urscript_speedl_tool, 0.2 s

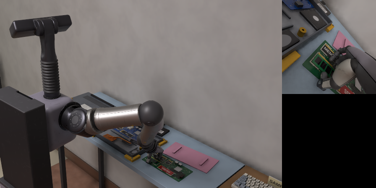R 85 989 1361, -7 100 7, 70 0 71, 21, tips 14 16 90, 14 62 92, 5 36 62, -8 34 55. Base. Camera 991, 1 43 90, 100 -3 0

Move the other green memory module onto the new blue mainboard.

speedl(in_tool([0.000, 0.000, 0.000, -0.02, 0.00, 0.00]), a=5)
rq_move(190)
set_thumb([0.000, 0.000, 0.000])
set_index([0.000, 0.000, 0.000])
set_middle([0.000, 0.000, 0.000])
set_ring([0.000, 0.000, 0.000])
set_base([0.000, 0.000, 0.00])
